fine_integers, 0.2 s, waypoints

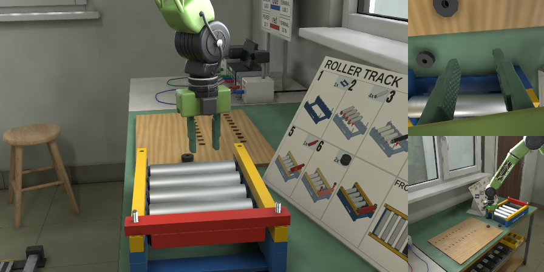R 892 176 62, 0 0 -100, 98 -18 0, 43. Base. Camera 427 -699 434, 44 84 -32, 88 -47 -2
89235,17575,6196,24103,20124,-25,4328,0,0,0

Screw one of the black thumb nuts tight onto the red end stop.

85772,17997,6149,28046,14127,-26,4251,14,14,6
